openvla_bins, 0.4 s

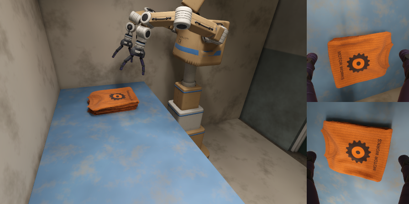R -240 -343 1324, -32 88 36, 88 14 45, 126, tips 0 -75 146, 0 74 147. L -131 -199 1066, -31 88 35, -88 -13 -45, 126, tips 0 74 146, 0 -74 147. Base. Camera 662, 4 -88 -47

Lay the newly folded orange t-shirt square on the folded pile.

119 127 125 130 131 123 254 128 128 128 128 128 128 120 129 121 131 130 123 255 128 128 128 128 128 128 128 128 128
